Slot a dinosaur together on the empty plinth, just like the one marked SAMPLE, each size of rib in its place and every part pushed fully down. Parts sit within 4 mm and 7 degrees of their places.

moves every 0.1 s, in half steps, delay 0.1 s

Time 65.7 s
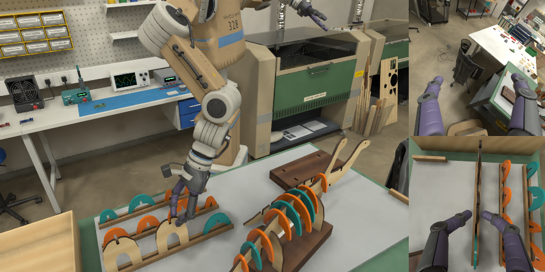C529 R477625373458589481457500590017t500483646i500516647e481521407 L635545577560552440457457420126t500575646i500426647e580521670

R484526496
R490514498
hold
R499498504
hold
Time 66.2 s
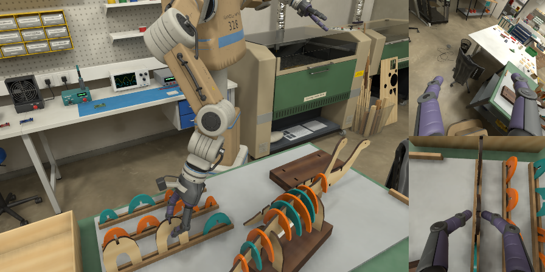C529 R475631372459589480457500590017t500483646i500516647e482523407 L635545577561552440457457420126t500575646i500426647e580521670

hold
Rt500505500i500495500
hold
Rt500505500i500495500
Rt500505500i500495500
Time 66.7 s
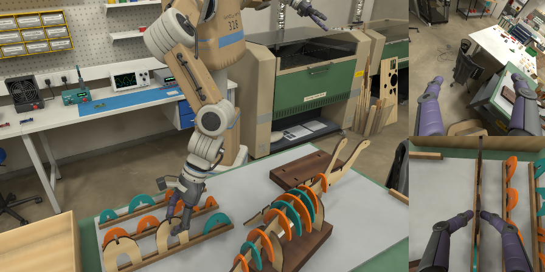C529 R475631372459589480457500590007t500488646i500512647e482523407 L636545577561552440457457420126t500575646i500426647e580521670

Rt500505500i500495500
Rt500505500i500495500
Rt500504498i500492497
Rt500513493i500479488
Rt500521487i500467478
Rt500524486i500466477
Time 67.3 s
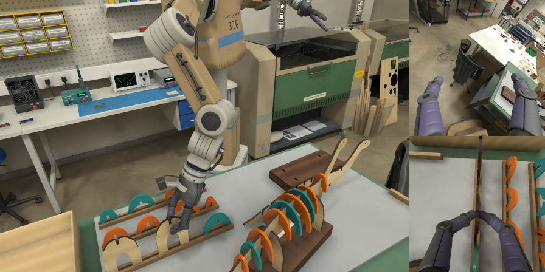C529 R475631372459589480457500590000t500492645i500508646e482523407 L635545577561552440457457420126t500575646i500426647e580522670

R497494501i500466478
R497478501
R500458504
R510446512
R521444525500498500500
R543456544501492498500
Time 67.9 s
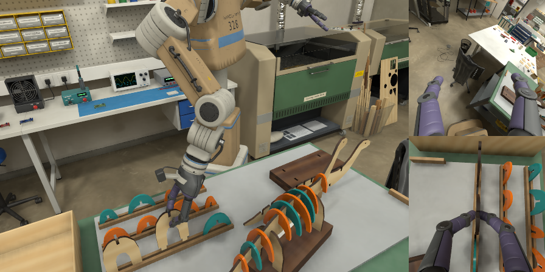C529 R477621374459589480456500590000t500492645i500508646e476518407 L635545577561552440457457420126t500575646i500426647e580521670

R562472562504486495500
R571482572507480494500
R574486575507474492500
R574490575507468492500
R573492572509466493500
